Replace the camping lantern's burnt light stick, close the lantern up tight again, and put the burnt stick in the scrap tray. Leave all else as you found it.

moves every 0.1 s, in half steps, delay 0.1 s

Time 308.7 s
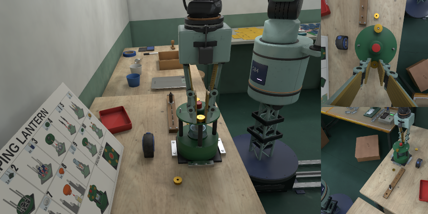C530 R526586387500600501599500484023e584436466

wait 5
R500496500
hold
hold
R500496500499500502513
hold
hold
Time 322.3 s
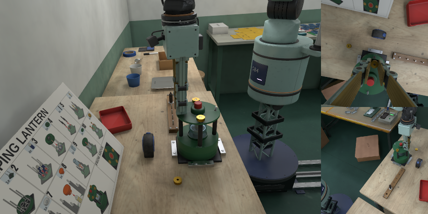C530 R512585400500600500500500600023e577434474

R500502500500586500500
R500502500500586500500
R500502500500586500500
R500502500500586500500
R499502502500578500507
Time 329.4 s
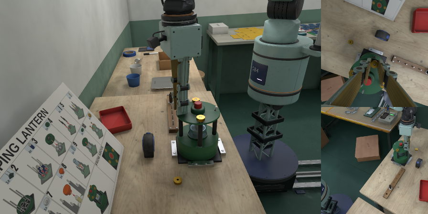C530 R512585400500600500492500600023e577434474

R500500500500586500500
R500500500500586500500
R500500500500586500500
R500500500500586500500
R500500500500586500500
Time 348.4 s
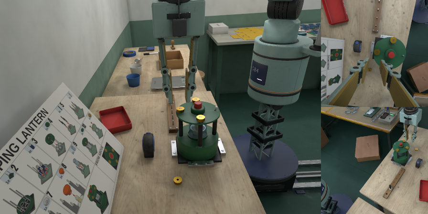C530 R510571391500600500600500507036e579433473

R491514430500426500500
R491522435499426502500
R490532436497426501500
R491542444497426501500
R492550449497426501500
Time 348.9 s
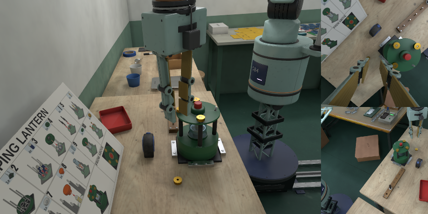C530 R508576373501600501569499573036e575450459

R494560459497426501500
R496564469497426501500
R495568479497426501500
R497568485497426501500
R498570490497426501500
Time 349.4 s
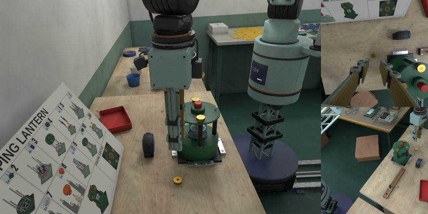C530 R507592365501600501509499600036e572464451

R498570495497426501500
R500570500497426501500
R500568500497426501500
R500566500497428501500
R500562500499434502500
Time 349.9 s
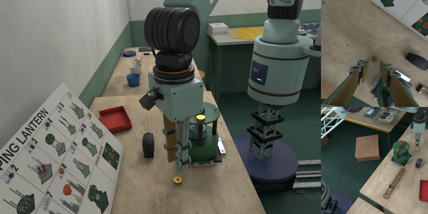C530 R507609364500600500451500587036e570470449

R500548500499450502500
R502532501500466500500
R500516500500484500500
hold
hold
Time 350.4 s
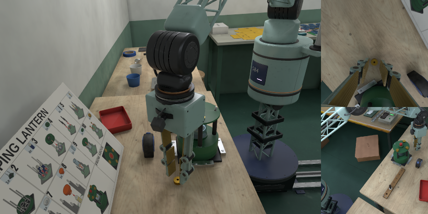C530 R507618364500600501425500566036e569476447

R500504500500508500500
R500510500500514500500
R500516500500518500500
R500518500499520502500
R500522500499514502500
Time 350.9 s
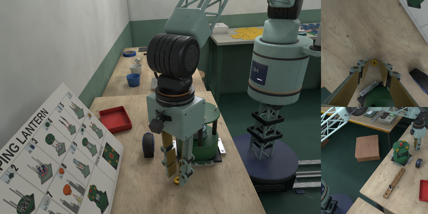C530 R507620364500600501432500573036e568477446

R500522500500506500500
R500516500
hold
hold
R500500500500500500486
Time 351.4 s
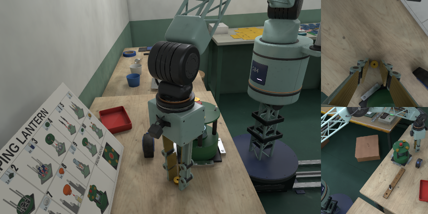C530 R507624364500600500435500576036e568479446

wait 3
R500500500500500500497
hold
hold
R501484498498494499500
R501464498498486499500
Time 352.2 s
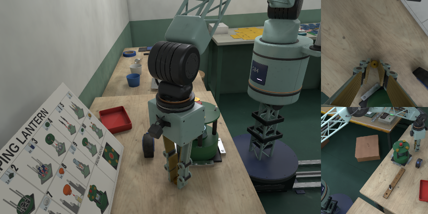C530 R507624364500600500436500576024e568479446

R500440500500464500500
R499432502500442500500
R500424500500426500500
R499420502500422500500
R500420500502422501500
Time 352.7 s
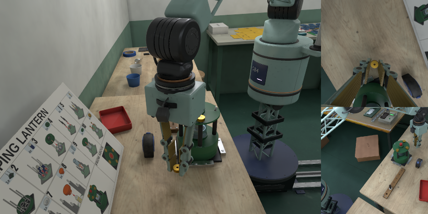C530 R507607364500600499409500541024e571468450

R503420504503422499500
R508420506503422499500
R512424513501424498500
R520428522500424500500
R527434530500422500500
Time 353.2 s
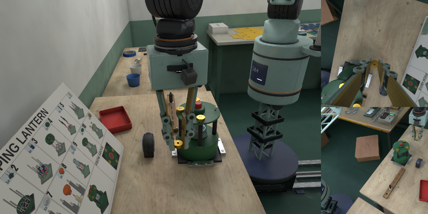C530 R509587366500600499404500473024e575456455

R536440539503422499500
R542450546503422499500
R546460550503422499500
R550466555503422499500
R552476556504422497500
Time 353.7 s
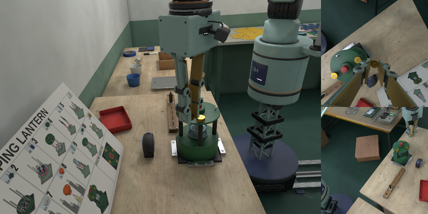C530 R519574377499600499445498417024e584437465

R554484557504422497500
R553488559504422497500
R553492559503424499500
R553496559503424499500
R554504557504422497500
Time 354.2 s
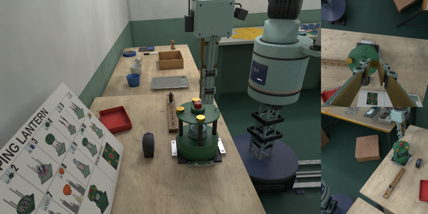C530 R532571392499600499511499401024e593422475

R546520550504424497500
R535534541504430497500
R521538524504446497500
R509532509503464499500
R502518501501482498500
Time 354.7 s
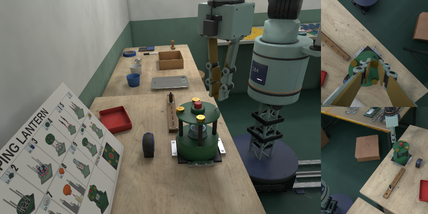C530 R542577402499600499565500424024e595419478

R500506500501494498500
hold
hold
R498502499
R496504498
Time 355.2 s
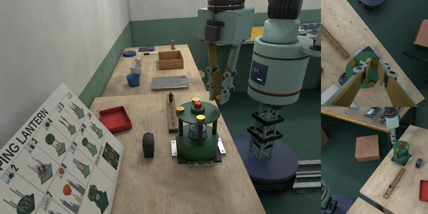C530 R542578402500600500568500427024e595419477

R496506495
R494508495
R492508494
R492508494
R493506492
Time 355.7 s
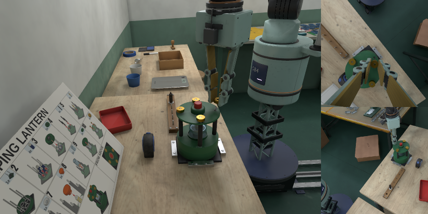C530 R540580401500600500568500427024e593421475

R496506495
R496508498
R500510500
R500510500
R500510500
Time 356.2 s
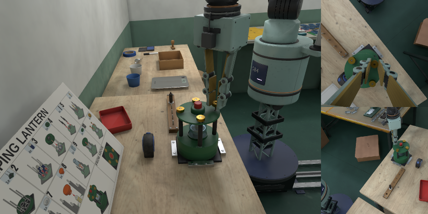C530 R539582400500600500568500427024e592423474

R500512500
R500510500
R500510500
hold
R500502500
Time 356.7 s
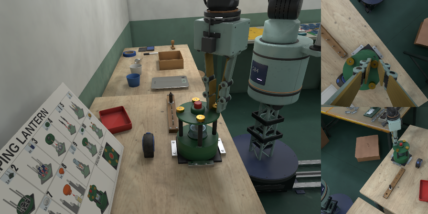C530 R539585400500600500568500427024e592424474

hold
hold
R500502500500534500500
R500502500500568500500
R500502500500586500500
R500502500500588500500
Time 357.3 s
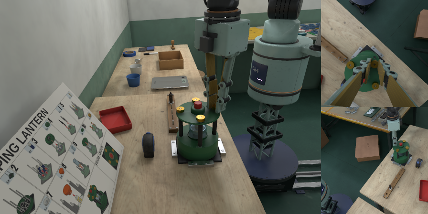C530 R539585400500600500550500414024e592424474

R500502500500588500500
R500502500500588500500
R500502500500588500500
R500502500500588500500
R501502498500588500500
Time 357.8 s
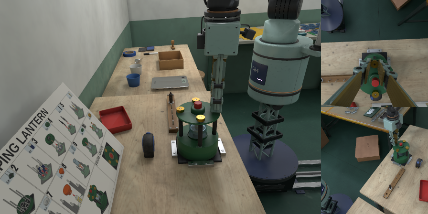C530 R539585400500600500468500405024e592424474

R501502498500588500500
R501502498500586500500
R498502499500586500500
R498502499500586500500
R499502497500588500500
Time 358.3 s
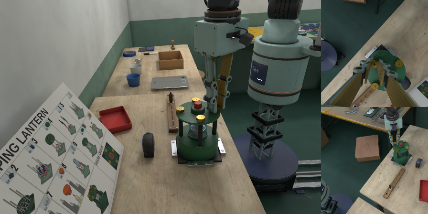C530 R539585401500600500411500455024e592424473

R499504497500588500500
R499504497500588500500
R498504499500586500500
R498504499497586501500
R498504499497586501500
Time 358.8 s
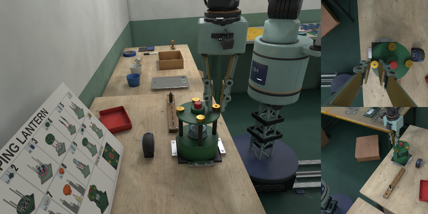C530 R539585401500600501405500530024e592424474

R498502499500588500500
R499502497500588500500
R498502499500588500500
R498502499500586500500
R498502499500586500500
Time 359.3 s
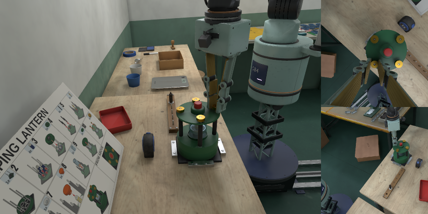C530 R540585400500600500453500588024e592424473

R498502499500586500500
R498502499499588502500
R498502499500586500500
R498502499500586500500
R498502499500586500500
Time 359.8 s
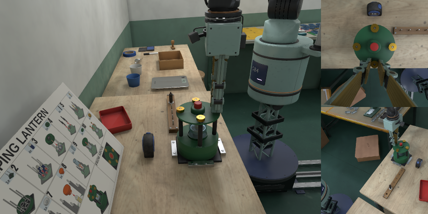C530 R539585400500600500528500596024e592424473

R498502499499586502500
R498502499499586502500
R497502501500578500507
R497502501500548500500
R498502499500518500500
